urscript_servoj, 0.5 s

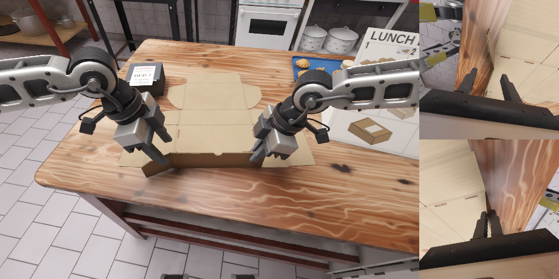R joints 95 44 -117 112 -87 50 -26, 393 -115 59, 0 31 -95, -100 1 0, 8. L joints 79 49 -89 118 -92 69 -23, 378 104 107, 0 -33 -94, 100 -1 0, 53. Torso joints 416. Base. Head 0 52. Camera 116 0 472, 62 0 -78, 0 -100 0
servoj([1.6668, 0.7721, -2.0449, 1.9598, -1.5185, 0.8801, -0.4460]) # right
rq_move(236) # right
servoj([1.3853, 0.8570, -1.5499, 2.0584, -1.6090, 1.2094, -0.3997]) # left
rq_move(133) # left
set_torso([0.416])
set_base([0.000, 0.000, 0.0000])
set_head([-0.0003, 0.9006])

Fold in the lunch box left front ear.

servoj([1.6644, 0.7703, -2.0451, 1.9554, -1.5165, 0.8802, -0.4493]) # right
rq_move(235) # right
servoj([1.2677, 1.0982, -1.6096, 2.3180, -1.7660, 1.1420, -0.3676]) # left
set_base([0.000, 0.000, -0.0002])
set_head([-0.0007, 0.8985])
